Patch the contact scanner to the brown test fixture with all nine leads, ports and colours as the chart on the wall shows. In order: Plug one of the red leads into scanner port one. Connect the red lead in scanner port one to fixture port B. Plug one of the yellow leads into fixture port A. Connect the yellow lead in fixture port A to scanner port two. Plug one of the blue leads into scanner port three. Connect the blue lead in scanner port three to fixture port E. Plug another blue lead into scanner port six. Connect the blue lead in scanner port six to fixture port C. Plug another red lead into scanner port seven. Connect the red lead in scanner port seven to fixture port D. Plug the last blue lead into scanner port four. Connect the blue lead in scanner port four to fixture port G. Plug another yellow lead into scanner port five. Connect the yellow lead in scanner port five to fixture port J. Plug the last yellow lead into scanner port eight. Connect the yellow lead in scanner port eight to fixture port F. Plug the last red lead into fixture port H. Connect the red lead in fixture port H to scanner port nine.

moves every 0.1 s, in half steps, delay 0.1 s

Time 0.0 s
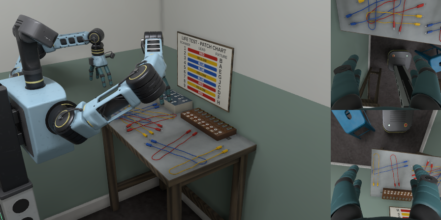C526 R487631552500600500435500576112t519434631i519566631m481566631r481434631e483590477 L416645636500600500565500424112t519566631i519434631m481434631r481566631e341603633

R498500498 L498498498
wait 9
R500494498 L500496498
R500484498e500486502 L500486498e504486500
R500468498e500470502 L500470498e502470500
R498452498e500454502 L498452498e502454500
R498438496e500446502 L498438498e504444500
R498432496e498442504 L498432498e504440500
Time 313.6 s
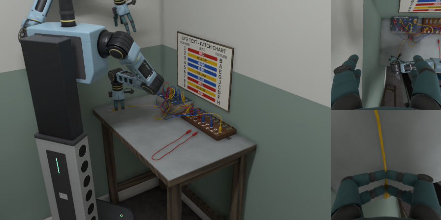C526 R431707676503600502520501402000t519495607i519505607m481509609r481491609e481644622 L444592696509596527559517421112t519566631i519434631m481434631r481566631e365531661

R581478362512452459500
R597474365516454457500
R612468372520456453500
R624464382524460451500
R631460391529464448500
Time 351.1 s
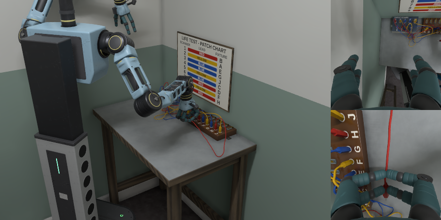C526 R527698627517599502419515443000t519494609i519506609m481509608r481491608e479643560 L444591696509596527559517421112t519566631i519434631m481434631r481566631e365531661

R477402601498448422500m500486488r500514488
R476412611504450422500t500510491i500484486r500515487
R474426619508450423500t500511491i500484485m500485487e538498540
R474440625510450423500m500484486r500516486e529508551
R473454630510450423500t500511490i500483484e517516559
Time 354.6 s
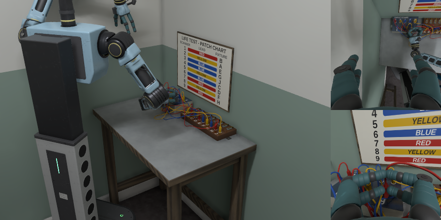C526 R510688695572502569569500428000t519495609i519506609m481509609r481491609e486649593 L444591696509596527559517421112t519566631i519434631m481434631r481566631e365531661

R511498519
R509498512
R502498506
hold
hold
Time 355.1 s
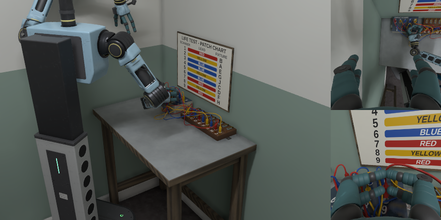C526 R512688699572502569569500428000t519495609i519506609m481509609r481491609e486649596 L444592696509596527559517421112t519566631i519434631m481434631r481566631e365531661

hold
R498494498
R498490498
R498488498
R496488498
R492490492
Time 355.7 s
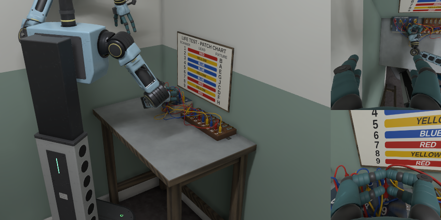C526 R512687699572502569569500428000t519495609i519505609m481509609r481491609e486648595 L444592696509596527559517421112t519566631i519434631m481434631r481566631e365531661

R487494487
R489500487
R492504492
hold
R496504498
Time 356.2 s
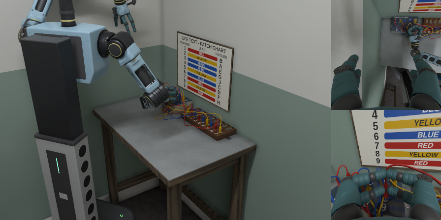C526 R511687697572502569569500428000t519495609i519505609m481509609r481491609e486648594 L444591696509596527559517421112t519566631i519434631m481434631r481566631e365531661

R498504498
R498506500
R502504504
R507502512
R513498517
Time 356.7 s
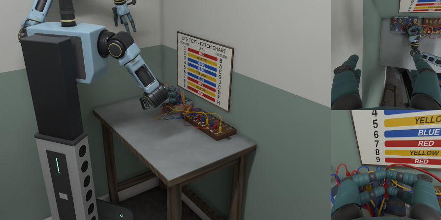C526 R511688697572502569569501427000t519495609i519505609m481509609r481491609e486649594 L444592696509596527559517421112t519566631i519434631m481434631r481566631e365531661

R517498523
R519498527
R519498527
R511496517
R502496504
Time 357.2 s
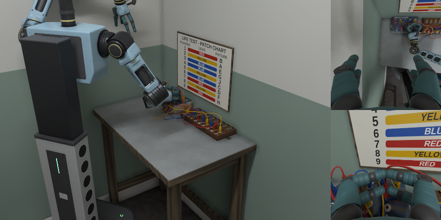C526 R515688702572502569569500428000t519495609i519505609m481509609r481491609e486649598 L444591696509596527559517421112t519566631i519434631m481434631r481566631e365531661

R492496490
R483496481
R481498475
R481498477
R487498485
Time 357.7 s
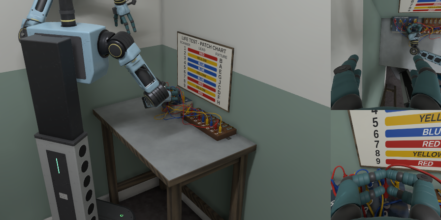C526 R513688700572503569569500428000t519495609i519505609m481509609r481491609e486649597 L444592696509596527559517421112t519566631i519434631m481434631r481566631e365531661

R492498492
hold
hold
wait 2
R500492498
R500484496
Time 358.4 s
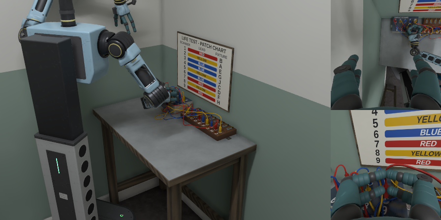C526 R512688699572502569569500428000t519495609i519505609m481509609r481491609e486649596 L444592696509596527559517421112t519566631i519434631m481434631r481566631e365531661

R500476496
R498474494
R493480490
R485488487
R483500485
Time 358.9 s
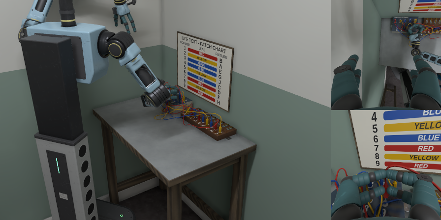C526 R512684698572503569569500428000t519495609i519505609m481509609r481491609e487648594 L444592696509596527559517421112t519566631i519434631m481434631r481566631e365531661

R483508485
R488516491
R492518494
R494518500
R496514502
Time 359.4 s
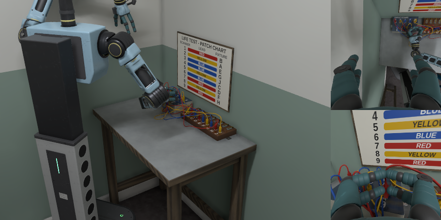C526 R510687695572502569569500428000t519495609i519505609m481509609r481491609e487648592 L444591696509596527559517421112t519566631i519434631m481434631r481566631e365531661

hold
hold
hold
hold
hold
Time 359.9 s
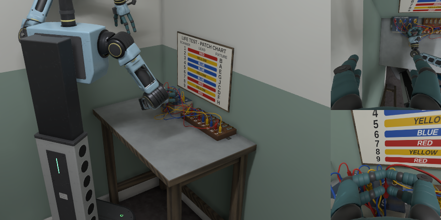C526 R510688696572502569569500428000t519495609i519505609m481509609r481491609e486649593 L444592696509596527559517421112t519566631i519434631m481434631r481566631e365531661

R500490498
R502482496
R504472494
R503464490
R503460490
R505458488
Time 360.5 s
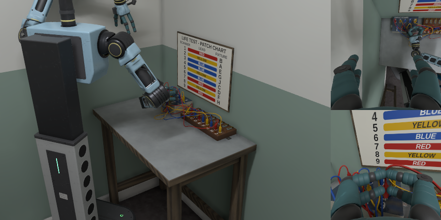C526 R510685695572503569569500428000t519495609i519505609m481509609r481491609e487648592 L444592696509596527559517421112t519566631i519434631m481434631r481566631e365531661

R509460486
R513464481
R515466477
R515468475
R515472475
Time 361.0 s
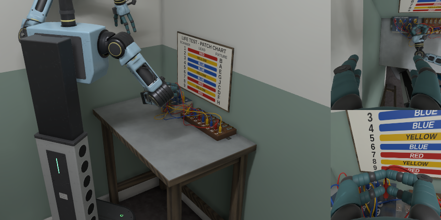C526 R513677692572503569569500428000t519495609i519505609m481509609r481491609e492644587 L444592696509596527559517421112t519566631i519434631m481434631r481566631e365531661

R513478477
hold
hold
hold
R498496498
